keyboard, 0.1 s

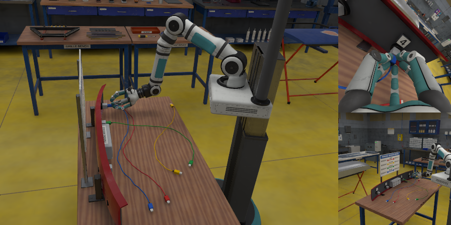R -268 825 1515, -92 32 -24, -14 29 94, 23, tips 0 -19 147, 18 -6 147, 12 16 147, -11 16 147, -18 -6 148. Base. Camera 910, 3 50 87, 100 -7 0

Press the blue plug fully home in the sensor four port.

> d6 r6 l2 z13 thumb 0 -3 0 index 3 -1 0 middle 3 2 0 ring -3 5 0 little -5 -1 0
